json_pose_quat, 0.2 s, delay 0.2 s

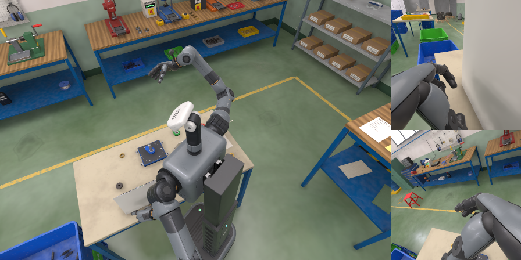R 519 -237 639, 13 84 -52, 92 -30 -24, 96, tips 17 -13 122, 29 106 123, 6 107 125, -18 107 121. L 266 266 84, 52 -25 -81, -44 -90 0, 31, tips 17 -14 109, 27 -79 110, 6 -44 75, -13 -40 66. Base. Camera -315 409 1415, 41 -48 -77, -78 -62 -4
{"right": {"position": [0.519, -0.237, 0.639], "rotation": [0.368, -0.737, -0.466, -0.324], "gripper": 0.096, "thumb": [0.017, -0.013, 0.122], "index": [0.029, 0.106, 0.123], "middle": [0.006, 0.107, 0.125], "ring": [-0.018, 0.107, 0.121]}, "left": {"position": [0.266, 0.266, 0.084], "rotation": [0.068, 0.928, -0.216, 0.297], "gripper": 0.031, "thumb": [0.017, -0.014, 0.109], "index": [0.027, -0.079, 0.110], "middle": [0.006, -0.044, 0.075], "ring": [-0.013, -0.040, 0.066]}, "base": [0.000, 0.000, 0.000]}

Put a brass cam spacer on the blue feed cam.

{"left": {"position": [0.243, 0.224, 0.052], "rotation": [0.099, 0.937, -0.205, 0.267], "index": [0.027, -0.079, 0.111]}}
